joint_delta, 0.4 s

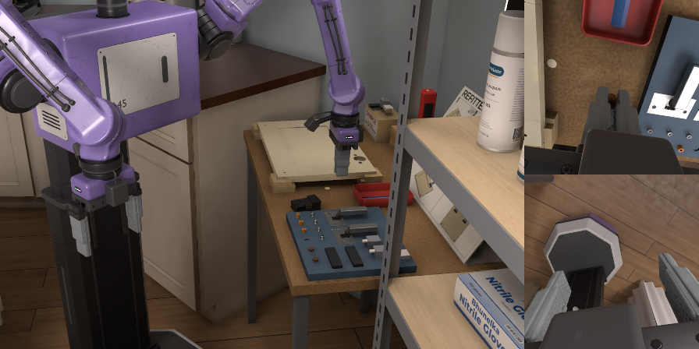R joints 166 28 5 140 118 45 -149, 341 -250 981, 0 0 -100, -1 -100 0, 94. L joints 144 22 -23 123 -4 -19 32, 359 416 877, 0 0 -100, 77 -64 0, 9. Torso joints 784. Base. Camera 1145 -757 1548, -60 67 -44, 74 67 1

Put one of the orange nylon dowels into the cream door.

R500499500500500500501500 L559643353396458424385497 B500500500
